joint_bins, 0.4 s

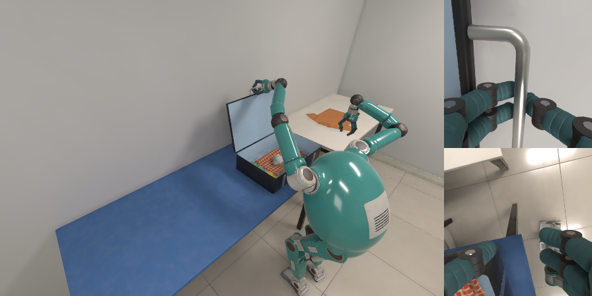R joints 135 129 -77 120 -64 114 25, 296 -456 252, 0 0 -100, -100 0 0, 41, tips 0 -30 145, 12 28 146, -12 29 147. L joints 152 24 -86 34 -119 69 56, 771 8 516, 93 14 -34, 34 6 94, 0, tips 0 9 144, 12 -8 145, -12 -8 145. Torso joints 365. Base. Camera -397 954 1011, 72 -41 -56, -51 -86 -1

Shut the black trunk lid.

128 128 128 128 128 128 128 82 128 128 128 128 128 128 128 128 128 138 146 132 173 135 157 145 15 128 128 128 128 128 128 128 128 128 128 128 128 128
